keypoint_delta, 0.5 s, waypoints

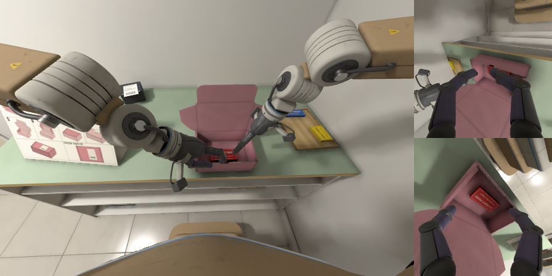R 134 383 292, -24 97 10, -69 -10 -72, 101, tips 0 -60 146, 0 58 146. L 21 341 188, 62 77 16, -78 62 3, 24, tips 0 21 146, 0 -20 147. Base. Head -2 51. Camera 524, 0 78 63, 100 0 0

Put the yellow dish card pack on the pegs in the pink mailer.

R565497499567505444488503572t500500500i500500500 L500500500497503500504497500t500500500i500500500 B500500500
